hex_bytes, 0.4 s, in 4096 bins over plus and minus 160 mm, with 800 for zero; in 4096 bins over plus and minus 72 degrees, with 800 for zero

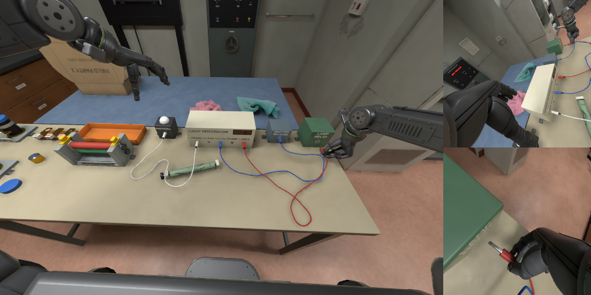R 430 478 385, -57 82 5, 81 58 -8, 8, tips 12 28 104, 20 50 105, 5 47 105, -9 36 47, -18 35 42. L -197 206 402, 8 100 4, -65 8 -76, 81, tips 13 10 103, 18 -89 104, 3 -90 105, -11 -90 102, -24 -88 86. Base. Camera 522, 0 75 66, 100 0 0

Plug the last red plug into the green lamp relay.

8BE7F47FC800800800FFF800800800800800800800800800800800800800800800800800800800800800000800800800800800800800800800800800800800800800800800800
